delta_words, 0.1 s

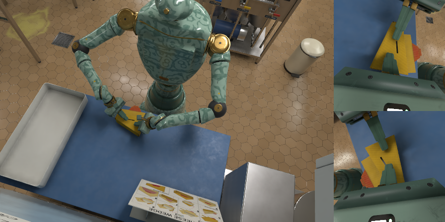R -154 1223 542, 56 74 -36, -54 0 -84, 0. L -90 1223 507, -64 73 23, 36 1 93, 0. Base. Camera 1292, 6 90 44, 100 -7 0

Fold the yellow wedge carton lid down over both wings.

R left 29 up 15 away 10 ccw 4 open 1 L right 1 down 6 tipright 1 B500500500
